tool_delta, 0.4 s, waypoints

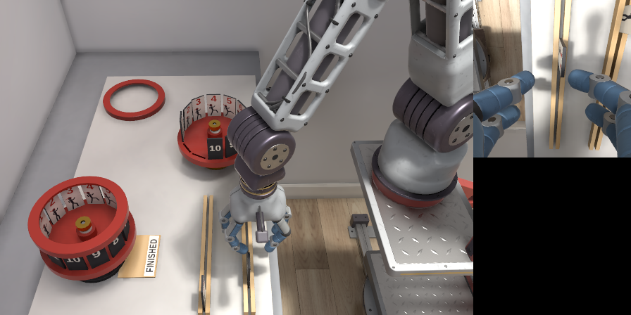R 35 677 450, 0 100 1, -100 0 -8, 30, tips 18 -23 147, 18 23 147, -18 41 147, -18 -41 146. Base. Camera 807, 0 72 70, 100 0 0

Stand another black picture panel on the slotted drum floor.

R508498504500501507501t500501500i500500500m500500500r500500500 B500500500
